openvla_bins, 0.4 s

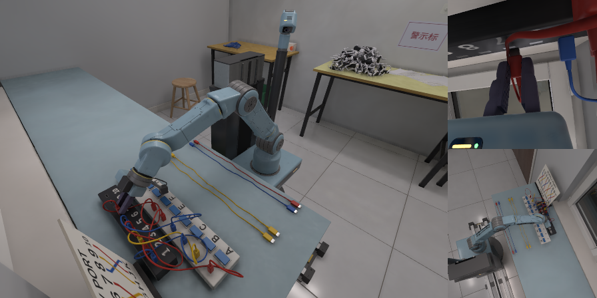R -290 170 582, -51 86 2, 72 44 -54, 15. Base. Camera 555, 2 -80 -60

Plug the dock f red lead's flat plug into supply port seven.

125 129 132 128 128 128 1 128 128 128
